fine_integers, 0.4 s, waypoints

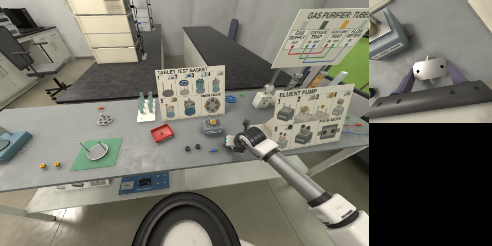R 625 -233 21, 49 -4 -87, -8 -100 0, 74. Base. Camera 251 3 557, 70 2 -72, 3 -100 0
62532,-23343,2076,30141,-1233,7940,7396,0,0,0

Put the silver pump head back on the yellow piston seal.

62579,-23343,7341,30196,-647,7901,6392,1,-9,0
